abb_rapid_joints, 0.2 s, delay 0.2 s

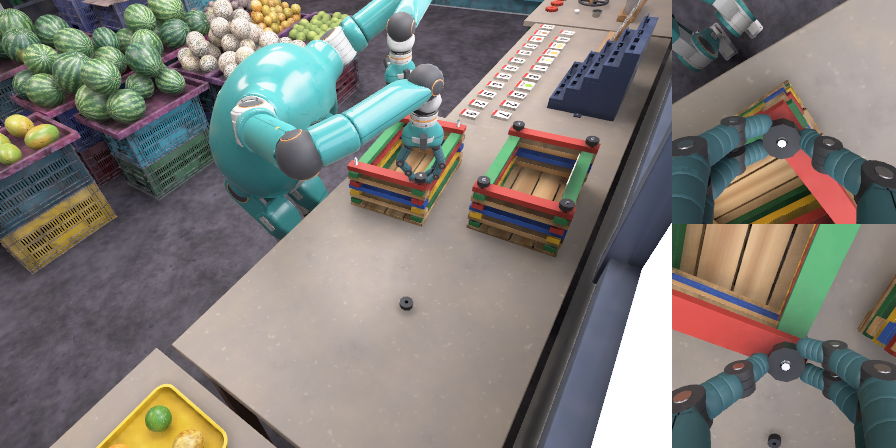R joints 125 67 -73 101 -74 98 -138, 507 -164 954, 0 -1 -100, 93 36 -1, 21, tips 0 -19 145, 12 18 146, -12 19 146. L joints 145 72 -89 132 -61 82 137, 348 120 953, -1 0 -100, 65 76 -1, 20, tips 0 19 145, 12 -17 145, -12 -19 146. Torso joints 355. Base. Camera 745 -940 1585, -39 61 -69, 89 45 -10
T_ROB_R: MoveAbsJ [124.6,67.3,-73.1,101.2,-73.9,97.6,-137.8], vmax, fine, tool0;
T_ROB_R: g_MoveTo 20.6;
T_ROB_R: Set_thumb [0.0,-19.4,144.7];
T_ROB_R: Set_index [11.5,17.5,145.6];
T_ROB_R: Set_middle [-11.5,19.0,146.2];
T_ROB_L: MoveAbsJ [145.5,71.8,-88.5,132.0,-60.9,81.6,137.0], vmax, fine, tool0;
T_ROB_L: g_MoveTo 19.9;
T_ROB_L: Set_thumb [0.0,19.1,145.1];
T_ROB_L: Set_index [11.5,-17.1,145.3];
T_ROB_L: Set_middle [-11.5,-18.8,146.2];
Set_torso [355.4];
Set_base [0.0,0.0,0.0];

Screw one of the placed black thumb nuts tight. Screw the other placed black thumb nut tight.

T_ROB_R: MoveAbsJ [128.3,67.9,-78.1,101.2,-72.1,95.2,-87.2], vmax, fine, tool0;
T_ROB_R: g_MoveTo 5.6;
T_ROB_R: Set_thumb [0.0,-9.7,141.5];
T_ROB_R: Set_index [11.5,11.7,143.6];
T_ROB_R: Set_middle [-11.5,11.3,144.2];
T_ROB_L: MoveAbsJ [140.0,71.2,-81.4,131.8,-61.8,85.1,87.5], vmax, fine, tool0;
T_ROB_L: g_MoveTo 5.3;
T_ROB_L: Set_thumb [0.0,8.2,141.1];
T_ROB_L: Set_index [11.5,-11.1,143.4];
T_ROB_L: Set_middle [-11.5,-9.8,143.2];
Set_torso [354.0];
Set_base [0.0,-0.1,0.0];
